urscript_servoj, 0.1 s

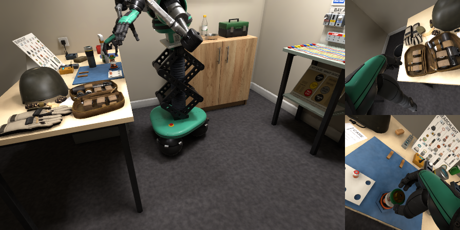R joints 108 27 -114 118 50 -73 104, 456 -5 871, 0 2 -100, 100 0 0, 42, tips 15 18 124, 24 75 126, 6 76 125, -10 40 66, -22 39 59. L joints -12 54 56 133 54 -106 33, 346 478 1031, 0 1 -100, -85 -53 -1, 96, tips 15 12 123, 21 -106 124, 4 -106 125, -12 -107 122, -28 -104 102. Torso joints 231. Base. Camera 388 1541 1207, -19 -84 -51, -97 25 -5
servoj([1.8835, 0.4706, -1.9828, 2.0660, 0.8686, -1.2661, 1.8096]) # right
rq_move(143) # right
set_thumb([0.015, 0.018, 0.124]) # right
set_index([0.024, 0.075, 0.126]) # right
set_middle([0.006, 0.076, 0.125]) # right
set_ring([-0.010, 0.040, 0.066]) # right
set_little([-0.022, 0.039, 0.059]) # right
servoj([-0.2134, 0.9405, 0.9831, 2.3293, 0.9374, -1.8426, 0.5794]) # left
rq_move(0) # left
set_thumb([0.015, 0.012, 0.123]) # left
set_index([0.021, -0.106, 0.124]) # left
set_middle([0.004, -0.106, 0.125]) # left
set_ring([-0.012, -0.107, 0.122]) # left
set_little([-0.028, -0.104, 0.102]) # left
set_torso([0.231])
set_base([0.000, 0.000, 0.0000])

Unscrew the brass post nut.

servoj([1.8149, 0.2930, -1.9056, 1.9032, 1.0256, -1.6082, 2.1922]) # right
set_index([0.023, 0.075, 0.126]) # right
set_middle([0.006, 0.076, 0.126]) # right
set_little([-0.021, 0.039, 0.059]) # right
servoj([-0.2121, 0.9405, 0.9857, 2.3297, 0.9391, -1.8445, 0.5787]) # left
